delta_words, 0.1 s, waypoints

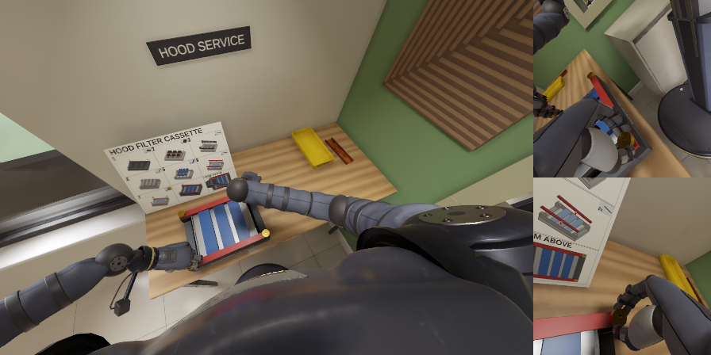R -78 661 353, 0 100 0, 19 0 98, 18, tips 10 31 124, 24 63 125, 6 63 125, -10 41 57, -22 41 52. L -258 661 66, 0 100 0, -98 0 -21, 18, tips 17 -30 124, 24 -63 125, 6 -64 125, -10 -40 63, -21 -39 57. Base. Head -18 58. Camera 746, 0 85 53, 100 0 0

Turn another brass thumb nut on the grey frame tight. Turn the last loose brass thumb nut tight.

R right 0 cw 10 close 15t513530488i498488496m499486494r500501499l500500500 L right 1 up 1 cw 13 close 16t499478492i498511497m499513495r500499496l500499498 B500500500 E499500
